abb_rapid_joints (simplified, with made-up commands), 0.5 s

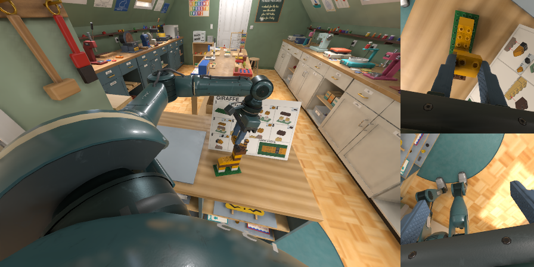R joints -24 133 30 118 -55 72 -137, 379 -263 316, 0 0 -100, 0 -100 0, 110. L joints 87 52 -86 99 91 -101 15, 445 275 204, -16 9 -98, 53 85 -1, 30. Torso joints 457. Base. Head 50 41. Camera 83 65 573, 48 58 -66, 77 -64 0
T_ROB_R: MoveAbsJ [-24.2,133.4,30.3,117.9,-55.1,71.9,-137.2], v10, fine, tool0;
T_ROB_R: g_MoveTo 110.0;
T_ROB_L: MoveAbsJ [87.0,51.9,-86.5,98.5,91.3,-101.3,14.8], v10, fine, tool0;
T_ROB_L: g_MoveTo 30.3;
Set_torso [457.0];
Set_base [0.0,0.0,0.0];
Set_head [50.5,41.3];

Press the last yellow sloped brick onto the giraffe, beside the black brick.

T_ROB_R: MoveAbsJ [-24.2,133.3,30.3,117.9,-55.1,71.9,-137.2], v10, fine, tool0;
T_ROB_L: MoveAbsJ [84.0,44.5,-87.2,90.4,88.9,-98.3,15.4], v150, fine, tool0;
T_ROB_L: g_MoveTo 0.0;
Set_base [0.1,0.0,0.0];
Set_head [50.3,41.3];
